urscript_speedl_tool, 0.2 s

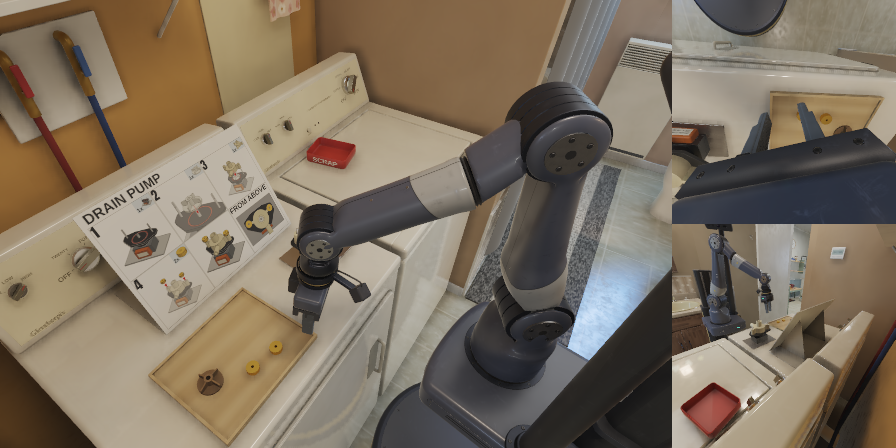R -49 647 426, -11 99 -2, -23 -5 -97, 40. Camera 757, 0 69 73, 100 0 0

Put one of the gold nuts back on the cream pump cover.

speedl(in_tool([-0.150, 0.082, 0.144, 0.10, 0.28, -1.46]), a=5)
rq_move(161)
